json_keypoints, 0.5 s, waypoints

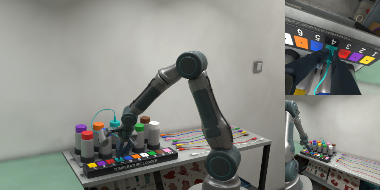R 529 144 73, 38 -5 -92, 22 97 4, 11. Base. Camera -544 979 691, 72 -66 -22, -67 -74 3
{"arm": {"points": [483.4, 150.1, 184.0, 525.1, 128.7, 72.5, 532.0, 159.0, 73.6]}, "base": [0.0, 0.0, 0.000]}

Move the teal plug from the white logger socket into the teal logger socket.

{"arm": {"points": [483.6, 150.2, 174.6, 526.6, 134.2, 63.3, 531.0, 153.7, 64.0]}, "base": [0.2, 0.4, 0.000]}
